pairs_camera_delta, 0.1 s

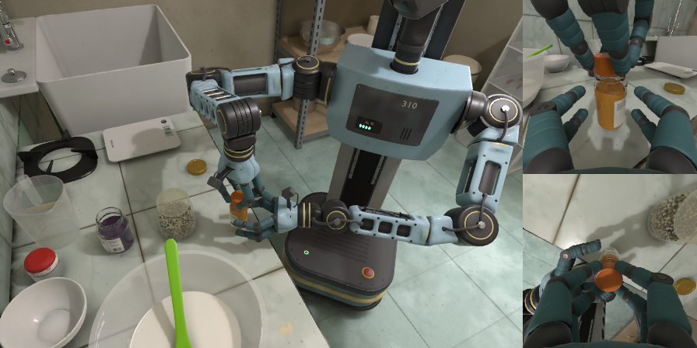R -53 52 800, -5 71 70, -84 -41 36, 15, tips 19 -17 129, 19 14 128, -19 13 128, -19 -15 128. L -46 98 842, -99 0 11, 8 -70 71, 64, tips 19 40 131, 19 -41 131, -19 -40 131, -19 40 131. Camera 731, 4 -71 -70

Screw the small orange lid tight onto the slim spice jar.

R: position x=+3 y=+2 z=-1 rotation rx=-0.3 ry=-0.2 rz=-0.7 grip=-15 thumb thumb_x=-1 thumb_y=+14 thumb_z=-5 index index_x=+2 index_y=-26 index_z=-15 middle middle_x=+2 middle_y=-24 middle_z=-13 ring ring_x=+2 ring_y=+28 ring_z=-16 | L: position x=-2 y=-1 z=+0 rotation rx=-0.1 ry=-0.1 rz=-0.1 grip=+1 thumb thumb_x=+0 thumb_y=+0 thumb_z=+0 index index_x=+0 index_y=+0 index_z=+0 middle middle_x=+0 middle_y=+0 middle_z=+0 ring ring_x=+0 ring_y=+0 ring_z=+0
